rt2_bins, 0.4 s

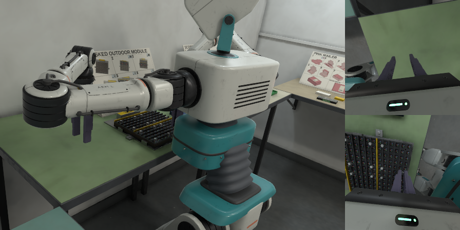R 266 -37 63, 0 0 -100, -99 -14 0, 8. L 300 360 91, 0 0 -100, 99 14 0, 50. Base. Camera -501 755 551, 66 -65 -38, -66 -74 13

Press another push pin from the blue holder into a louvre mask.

0 128 128 122 128 128 128 255 128 128 128 128 128 128 156 128 128 128
